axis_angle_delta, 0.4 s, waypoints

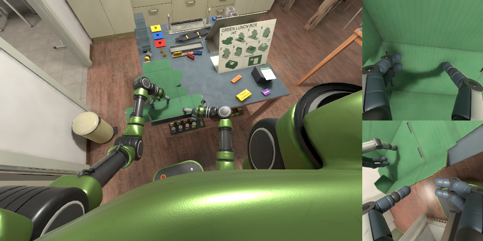R 437 -152 66, 36 48 -80, -33 -74 -59, 44, tips 0 -31 130, 12 30 130, -12 30 130. L 593 1 19, 0 1 -100, -1 -100 -1, 84, tips 0 51 146, 12 -50 147, -12 -50 147. Base. Camera 87 -16 821, 40 -10 -91, -26 -97 0

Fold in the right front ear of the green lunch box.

right position: 3.1 -0.2 -1.1; rotation: 0.18 -0.03 -0.98 8.9; gripper: 4.4; thumb: 0.0 0.1 -0.1; index: 0.0 0.0 0.0; middle: 0.0 0.0 0.0
left position: -0.1 0.1 -1.0; rotation: 0.95 0.13 0.27 0.4; gripper: 8.8; thumb: 0.0 0.3 0.0; index: 0.0 -0.1 0.0; middle: 0.0 -0.2 0.1
base: 0.0 0.0 0.0
